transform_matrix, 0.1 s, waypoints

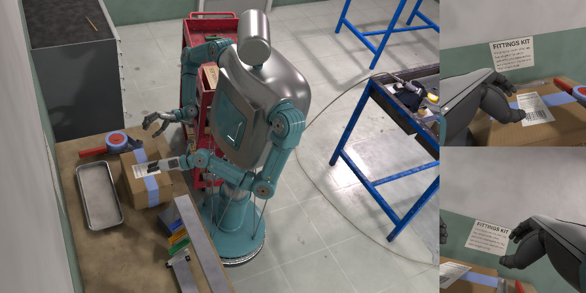R 384 -224 222, 84 32 -44, 52 -27 81, 44, tips 15 17 125, 21 77 126, 4 76 125. L 430 -52 182, 26 -58 -78, -96 -7 -27, 44, tips 15 -17 124, 21 -76 125, 4 -77 125. Base. Camera 854 954 1526, -40 -55 -73, -86 49 11
right matrix: -0.135 0.523 0.841 0.384 0.909 -0.272 0.315 -0.224 0.394 0.807 -0.439 0.222; gripper: 0.044; thumb: 0.015 0.017 0.125; index: 0.021 0.077 0.126; middle: 0.004 0.076 0.125
left matrix: -0.103 -0.961 0.256 0.430 -0.814 -0.067 -0.577 -0.052 0.572 -0.268 -0.775 0.182; gripper: 0.044; thumb: 0.015 -0.017 0.124; index: 0.021 -0.076 0.125; middle: 0.004 -0.077 0.125
base: 0.000 0.000 0.000

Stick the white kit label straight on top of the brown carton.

right matrix: -0.139 0.525 0.840 0.383 0.911 -0.264 0.316 -0.239 0.388 0.809 -0.441 0.240; gripper: 0.045; middle: 0.004 0.077 0.125
left matrix: -0.103 -0.962 0.255 0.443 -0.815 -0.065 -0.575 0.022 0.570 -0.267 -0.777 0.207; gripper: 0.046; middle: 0.004 -0.078 0.125
